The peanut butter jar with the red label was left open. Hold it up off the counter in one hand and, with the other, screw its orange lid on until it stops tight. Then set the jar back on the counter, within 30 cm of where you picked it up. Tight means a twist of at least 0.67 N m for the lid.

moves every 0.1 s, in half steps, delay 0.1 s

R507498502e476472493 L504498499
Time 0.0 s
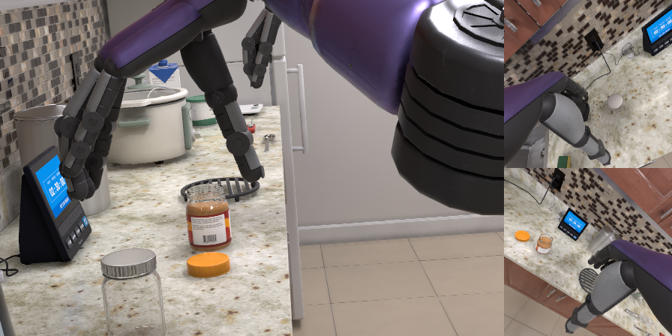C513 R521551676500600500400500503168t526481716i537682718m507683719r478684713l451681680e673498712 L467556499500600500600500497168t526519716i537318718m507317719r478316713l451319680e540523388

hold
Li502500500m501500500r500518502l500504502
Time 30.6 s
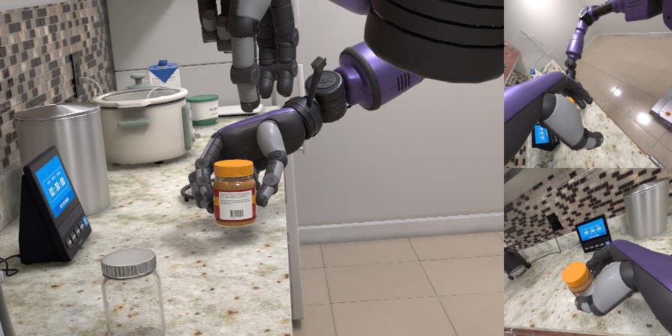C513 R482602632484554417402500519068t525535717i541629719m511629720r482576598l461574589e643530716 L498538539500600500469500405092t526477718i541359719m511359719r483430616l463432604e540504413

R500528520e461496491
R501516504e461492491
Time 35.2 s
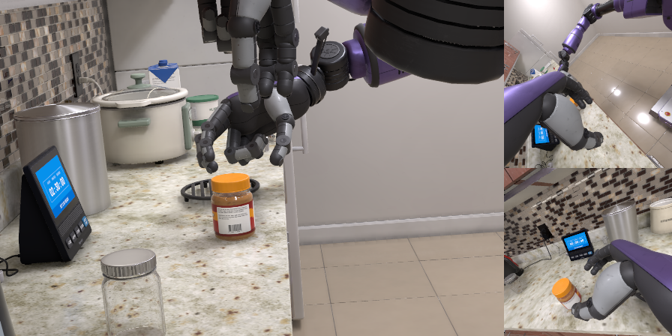C513 R487588659482554418402500521108t526515718i541649719m511649719r483570615l462568604e656532717 L498538539500600500469500405092t526477718i541359719m511359719r483430616l463432604e540504413

hold
hold
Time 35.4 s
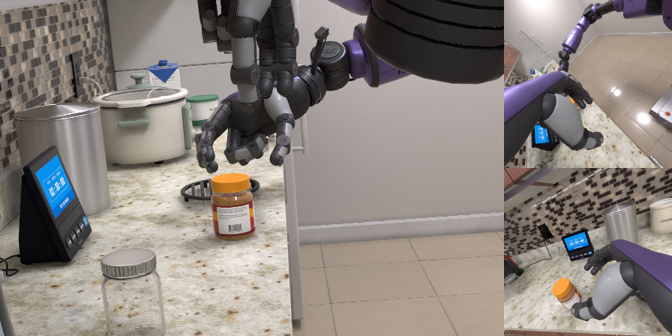C513 R487588659482554418402500521108t526515718i541649719m511649719r483570615l462568604e656532717 L498538539500600500469500405092t526477718i541359719m511359719r483430616l463432604e540504413

hold
hold
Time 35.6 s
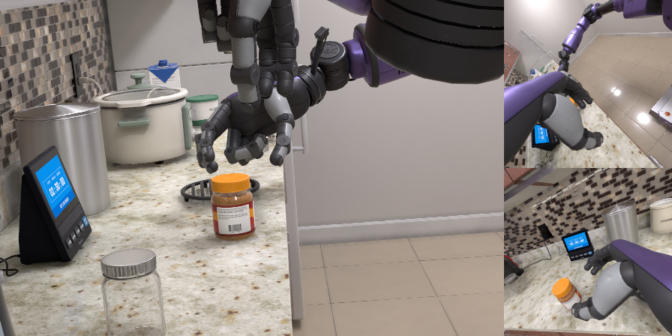C513 R487588659482554418402500521108t526515718i541649719m511649719r483570615l462568604e656532717 L498538539500600500469500405092t526477718i541359719m511359719r483430616l463432604e540504413

done
